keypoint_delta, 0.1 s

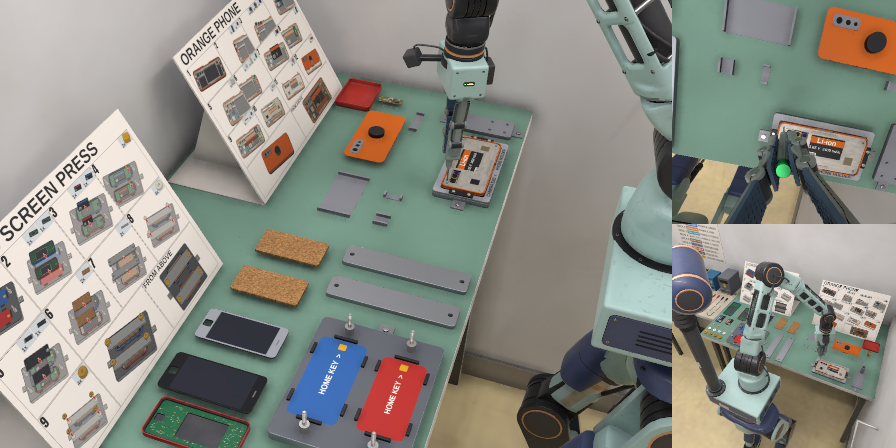R 218 831 1200, 0 100 0, -13 0 99, 11. Base. Camera 933, 1 64 76, 100 -2 0

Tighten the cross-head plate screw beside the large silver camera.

R500500500507500513493500485
